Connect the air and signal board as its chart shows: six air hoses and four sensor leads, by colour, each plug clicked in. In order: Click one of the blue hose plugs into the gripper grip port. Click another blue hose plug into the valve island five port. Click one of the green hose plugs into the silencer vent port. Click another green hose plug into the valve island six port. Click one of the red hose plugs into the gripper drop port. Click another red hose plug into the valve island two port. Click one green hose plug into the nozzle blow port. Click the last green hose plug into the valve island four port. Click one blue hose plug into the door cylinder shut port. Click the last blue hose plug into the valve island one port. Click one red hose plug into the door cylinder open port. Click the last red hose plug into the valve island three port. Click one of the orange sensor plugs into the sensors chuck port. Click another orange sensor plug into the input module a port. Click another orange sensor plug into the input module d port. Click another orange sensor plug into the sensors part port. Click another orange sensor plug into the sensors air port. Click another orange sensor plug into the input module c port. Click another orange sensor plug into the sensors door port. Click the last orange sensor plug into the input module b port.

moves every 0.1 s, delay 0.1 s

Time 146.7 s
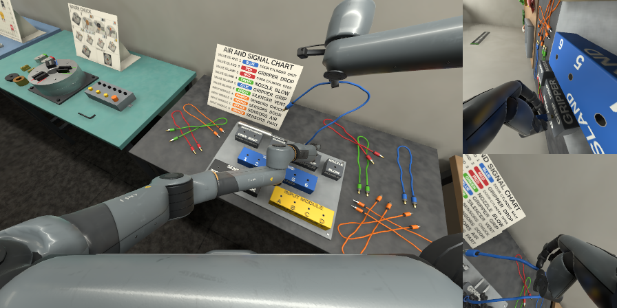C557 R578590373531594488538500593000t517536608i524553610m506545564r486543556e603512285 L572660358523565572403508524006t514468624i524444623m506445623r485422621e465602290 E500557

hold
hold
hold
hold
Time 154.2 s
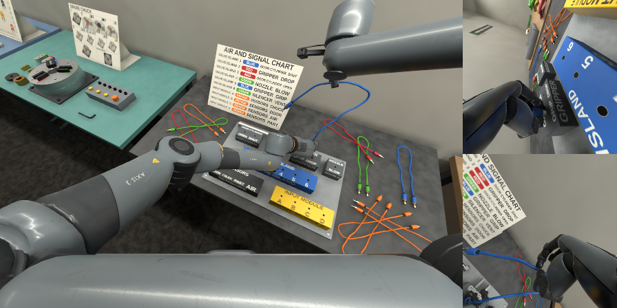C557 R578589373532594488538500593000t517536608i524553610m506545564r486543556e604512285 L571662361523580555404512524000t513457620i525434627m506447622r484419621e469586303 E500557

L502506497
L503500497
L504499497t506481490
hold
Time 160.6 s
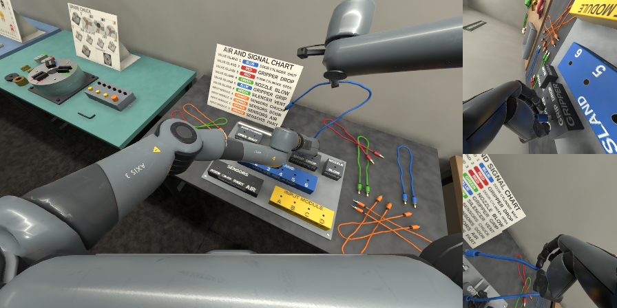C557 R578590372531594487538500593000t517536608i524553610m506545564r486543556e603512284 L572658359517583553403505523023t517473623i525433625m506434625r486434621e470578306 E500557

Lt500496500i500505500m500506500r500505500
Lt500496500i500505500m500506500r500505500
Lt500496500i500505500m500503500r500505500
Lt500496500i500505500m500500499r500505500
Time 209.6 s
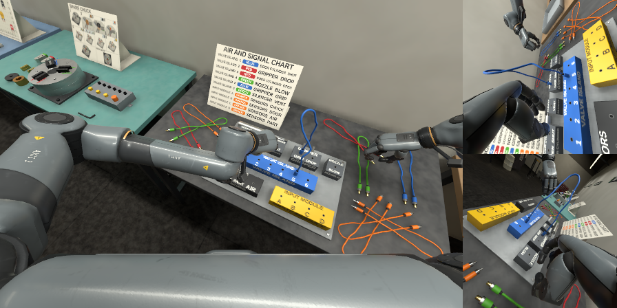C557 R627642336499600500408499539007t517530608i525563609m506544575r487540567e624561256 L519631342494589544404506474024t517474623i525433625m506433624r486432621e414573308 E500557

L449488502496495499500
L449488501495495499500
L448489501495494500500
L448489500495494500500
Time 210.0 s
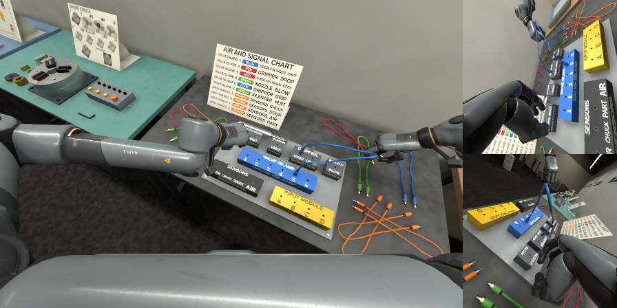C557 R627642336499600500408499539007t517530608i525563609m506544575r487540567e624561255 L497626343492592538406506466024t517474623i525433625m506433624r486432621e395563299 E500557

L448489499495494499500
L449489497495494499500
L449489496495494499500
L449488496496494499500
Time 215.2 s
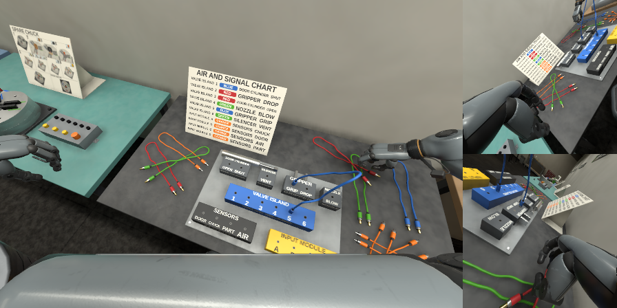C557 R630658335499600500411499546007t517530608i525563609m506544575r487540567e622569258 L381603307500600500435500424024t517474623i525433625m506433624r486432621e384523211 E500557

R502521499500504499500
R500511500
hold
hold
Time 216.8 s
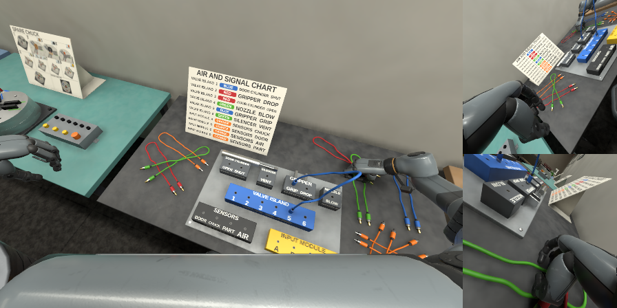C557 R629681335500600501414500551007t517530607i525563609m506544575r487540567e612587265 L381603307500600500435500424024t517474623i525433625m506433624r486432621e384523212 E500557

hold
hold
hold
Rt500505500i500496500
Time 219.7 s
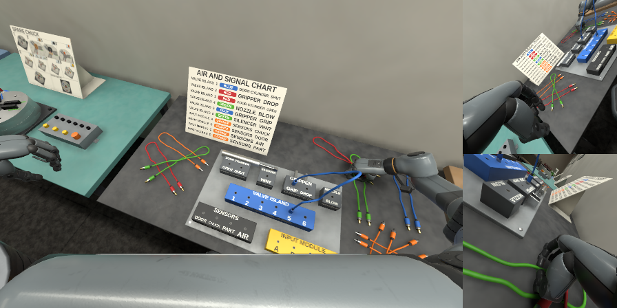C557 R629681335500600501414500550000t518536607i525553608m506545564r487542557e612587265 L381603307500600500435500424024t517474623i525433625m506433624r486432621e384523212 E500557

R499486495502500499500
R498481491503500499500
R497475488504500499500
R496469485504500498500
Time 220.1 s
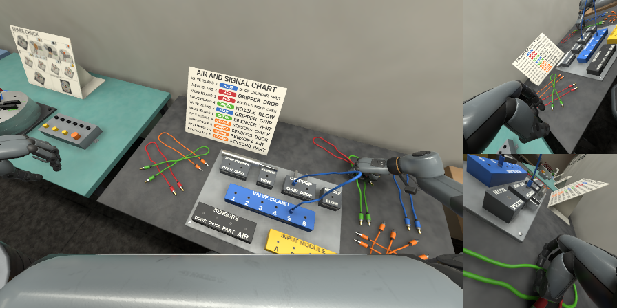C557 R629675333502600503414500550000t518536607i525553608m506545564r486543556e617581258 L381603307500600500435500424024t517474623i525433625m506433624r486432621e384523212 E500557

R495464483505500497500
R494459482506500497500
R493456483506501497500
R494458486506501498500
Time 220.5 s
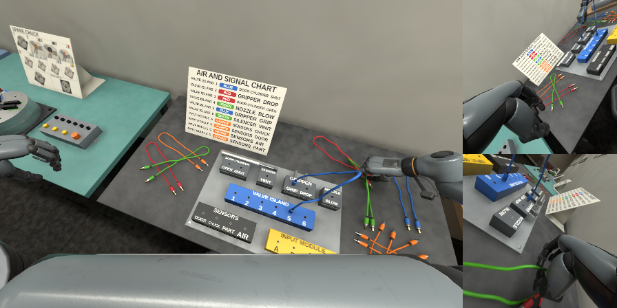C557 R627660326507599510414501551000t518536607i525553608m506545564r486543556e625564244 L381603307500600500435500424024t517474623i525433625m506433624r486432621e383523212 E500557

R495470492
R497481497502500500500
R499485499
R500485498501501499500e497474502
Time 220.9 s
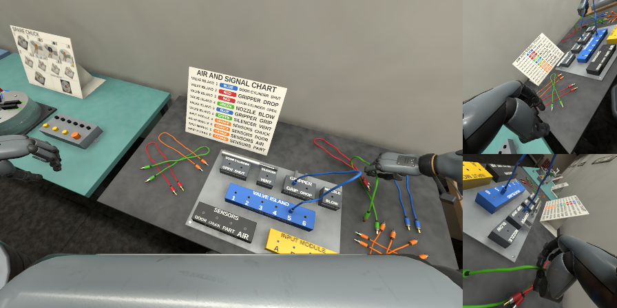C557 R625646323509598516415500552000t518536607i525553608m506545564r486543556e626547238 L381603307500600500435500424024t517474623i525433625m506433624r486432621e384523212 E500557

R500485497502501499500e496473503
R498485497e496478501
R497483499501501500500e497487494
R498481500501501499500e499498485
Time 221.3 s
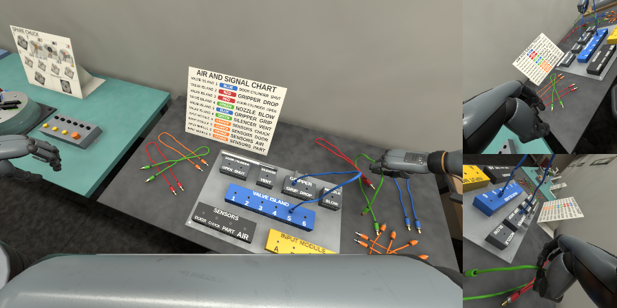C557 R624639322511598518415500553000t518536607i525553608m506545564r486543556e624536238 L381603307500600500435500424024t517474623i525433625m506433624r486432621e384523212 E500557

R500480500501501499500e500504479
R501478501502502499500e500506478
R500475502e500507480
R499465504501502499500e499507478
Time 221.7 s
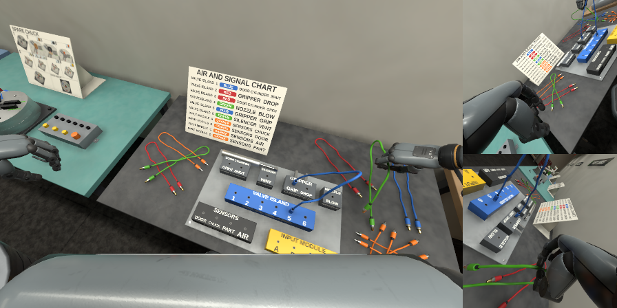C557 R624630322513597520416500555000t518536607i524553608m506545564r486543556e624537230 L381603307500600500435500424024t517474623i525433625m506433624r486432621e384523212 E500557

R499454508502504499500e499511480
R500450509502505499500e499513483
R500450509502504499500e499512488
R500450509501504499500e500514495
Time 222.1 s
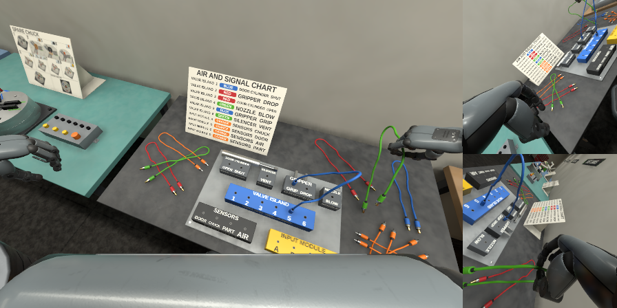C557 R624612325515596522419500559000t518536607i525553608m506545564r486543556e624542221 L381603307500600500435500424024t517474623i525433625m506433624r486432621e384523212 E500557

R500449510501504499500e501515499
R500449510501504499500e502514504
R500450509501504499500e503510507
R500449509502504499500e502500509
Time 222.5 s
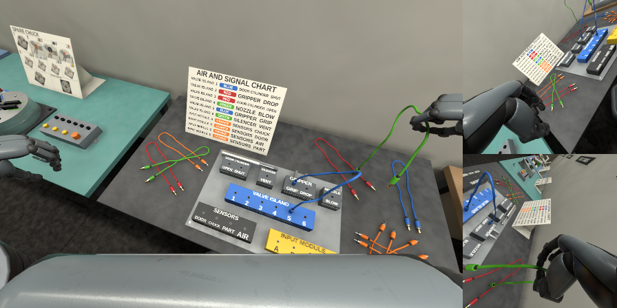C557 R624590329519596523423500563000t518536607i525553608m506545564r486543556e624548220 L381603307500600500435500424024t517474623i525433625m506433624r486432621e384523212 E500557

R499451509502504499500
R499455508501504499500
R499460508501504499500
R499467506501503499500
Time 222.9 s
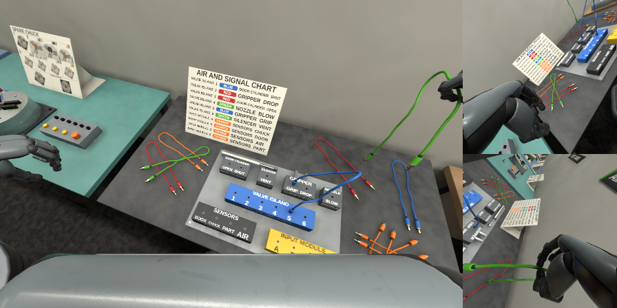C557 R624569333522595524427499568000t518536607i525553608m506545564r486543556e625545225 L381603307500600500435500424024t517474623i525433625m506433624r486432621e384523212 E500557

R500473505501502499500
R500480504
R500486503500501499500
R500493501
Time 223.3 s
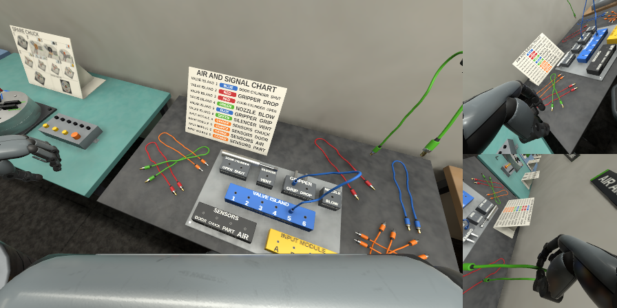C557 R624557335524594524429499571000t518536607i525553608m506545564r486543556e625541229 L381603307500600500435500424024t517474623i525433625m506433624r486432621e384523212 E500557

R500498500
hold
hold
hold
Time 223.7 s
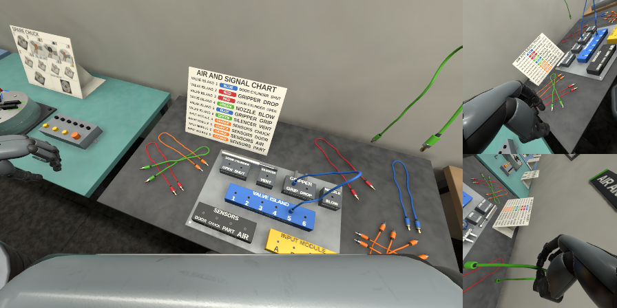C557 R624555336524594524430500571000t518536607i525553608m506545564r486543556e625540229 L381603307500600500435500424024t517474623i525433625m506433624r486432621e384523212 E500557

hold
hold
hold
hold
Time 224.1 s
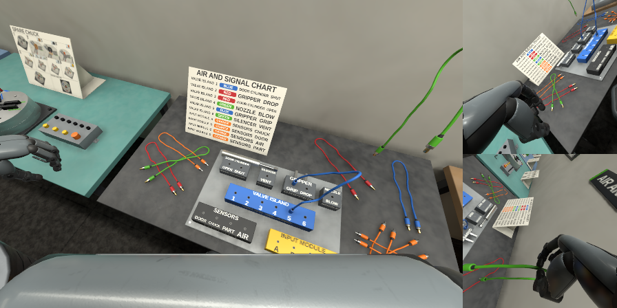C557 R624555336524594524430500571000t518536607i525553608m506545564r486543556e625540229 L381603307500600500435500424024t517474623i525433625m506433624r486432621e384523212 E500557

hold
hold
hold
hold
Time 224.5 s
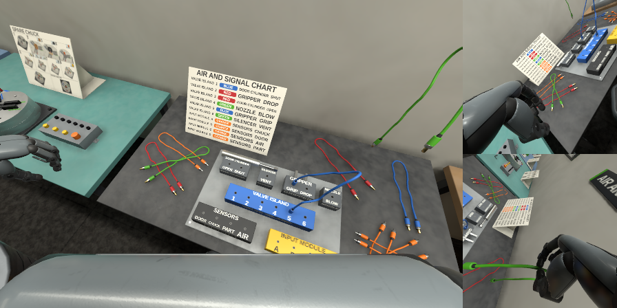C557 R624555336524594524430500571000t518536607i525553608m506545564r486543556e625540229 L381603307500600500435500424024t517474623i525433625m506433624r486432621e384523212 E500557

hold
hold
hold
hold
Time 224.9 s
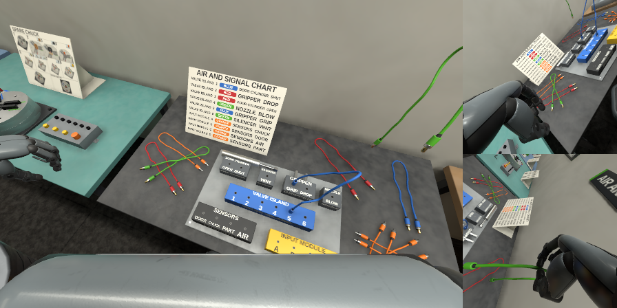C557 R624555336524594524430500571000t518536607i525553608m506545564r486543556e625540229 L381603307500600500435500424024t517474623i525433625m506433624r486432621e384523212 E500557

hold
hold
hold
hold
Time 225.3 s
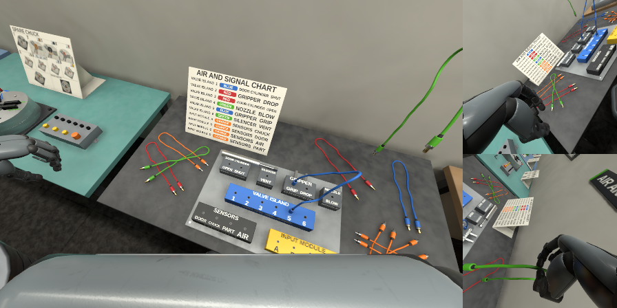C557 R624555336524594524430500571000t518536607i525553608m506545564r486543556e625540229 L381603307500600500435500424024t517474623i525433625m506433624r486432621e384523212 E500557

B495500497
B484500490
B470500482
B458501475
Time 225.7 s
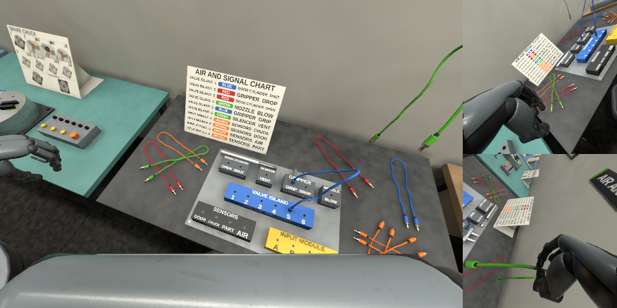C558 R624555335525594523430501571000t518536607i525553608m506545564r486543556e625540227 L381604306500600499435500424024t517474623i525433625m506433624r486432621e384523210 E500557

R501496490 L501497493 B449501470
B442502466
R500499498501500500500 B439502464
B439502463
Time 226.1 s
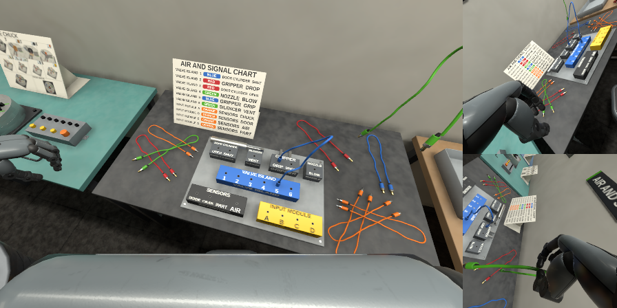C557 R624555335524594524430500571000t518536607i525553608m506545564r486543556e624541230 L381603307500600500435500424024t517474623i525433625m506433624r486432621e383523212 E500557

B442502466
B449501470
B458501476
B469500482
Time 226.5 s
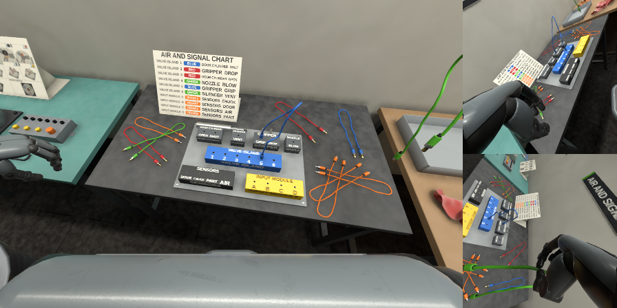C557 R625555336524594525430499571000t518536607i525553608m506545564r486543556e624541230 L381603307500600500435500424024t517474623i525433625m506433624r486432621e383523213 E500557

R498501506 L499502504 B483500489
L499502504
hold
hold
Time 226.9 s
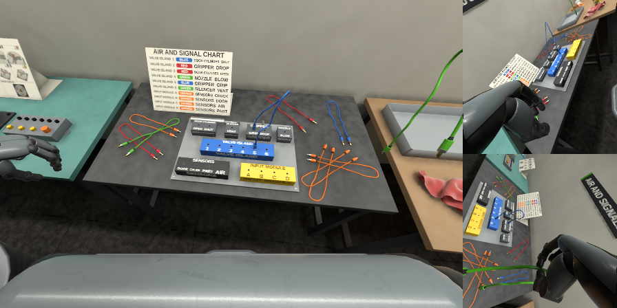C557 R624554336524594525430499571000t518536607i525553608m506545564r486543556e625541231 L381603307500600500435500424024t517474623i525433625m506433624r486432621e384524213 E500557

hold
hold
hold
hold
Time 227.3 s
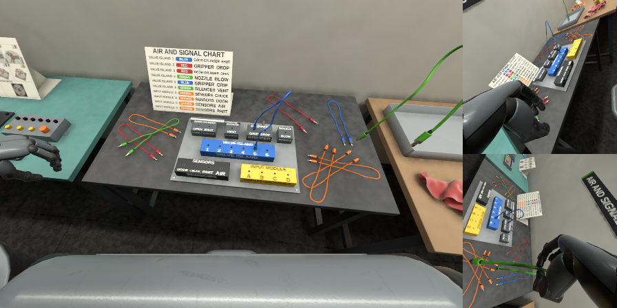C557 R624555336524594524430500571000t518536607i525553608m506545564r486543556e625541229 L381603307500600500435500424024t517474623i525433625m506433624r486432621e384523212 E500557

hold
hold
hold
hold
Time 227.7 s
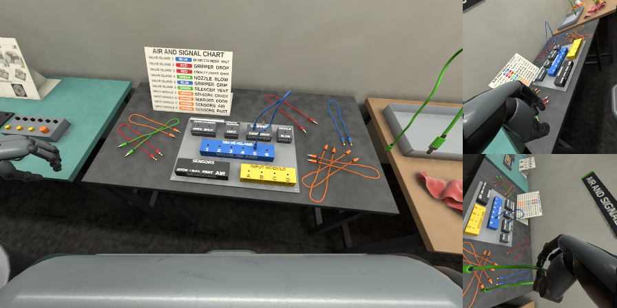C557 R624555336524594524430500571000t518536607i525553608m506545564r486543556e625541229 L381603307500600499435500424024t517474623i525433625m506433624r486432621e384523211 E500557

hold
hold
hold
hold
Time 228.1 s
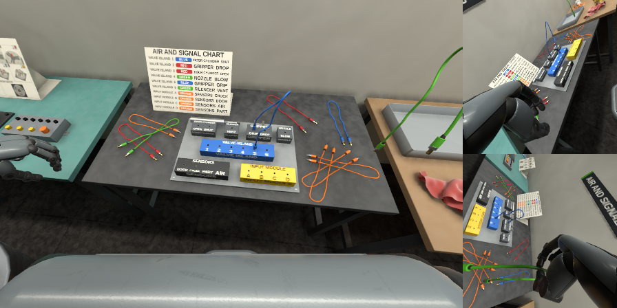C557 R624555336524594525430500571000t518536607i525553608m506545564r486543556e625541230 L381603307500600500435500424024t517474623i525433625m506433624r486432621e384523212 E500557

hold
hold
hold
hold
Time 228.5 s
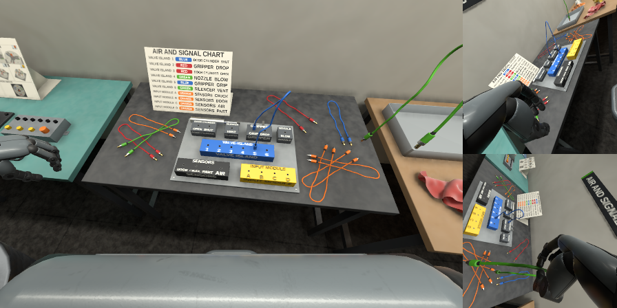C557 R624555336524594525430500571000t518536607i525553608m506545564r486543556e625541229 L381603307500600500435500424024t517474623i525433625m506433624r486432621e384523212 E500557

hold
hold
hold
hold
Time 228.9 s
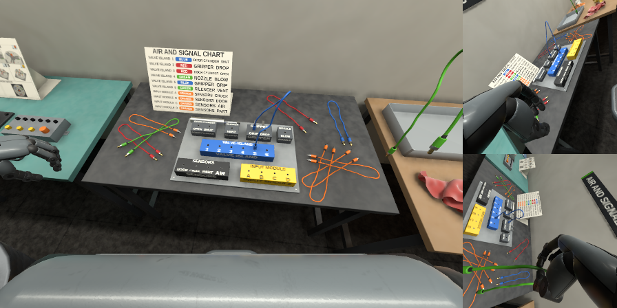C557 R624555336524594524430500571000t518536607i525553608m506545564r486543556e625541229 L381603307500600500435500424024t517474623i525433625m506433624r486432621e384523212 E500557

hold
hold
hold
hold
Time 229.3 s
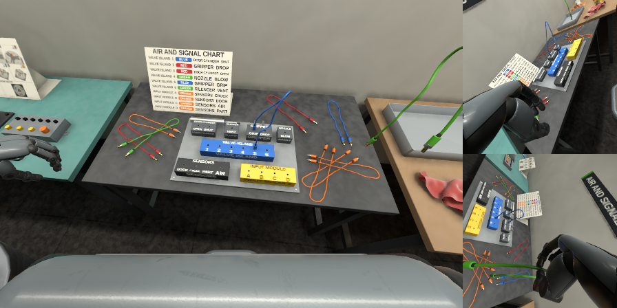C557 R624555336524594525430500571000t518536607i525553608m506545564r486543556e625541229 L381603307500600500435500424024t517474623i525433625m506433624r486432621e384523212 E500557

hold
hold
hold
hold
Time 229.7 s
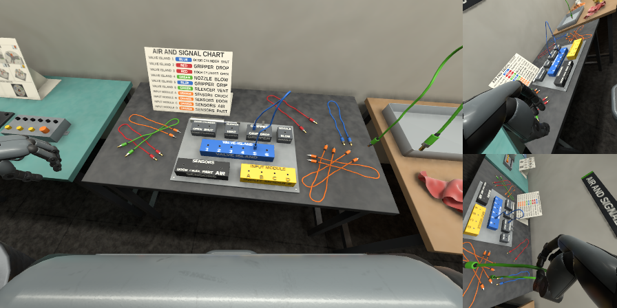C557 R624555336524594525430500571000t518536607i525553608m506545564r486543556e625541229 L381603307500600500435500424024t517474623i525433625m506433624r486432621e384523212 E500557

hold
hold
hold
hold
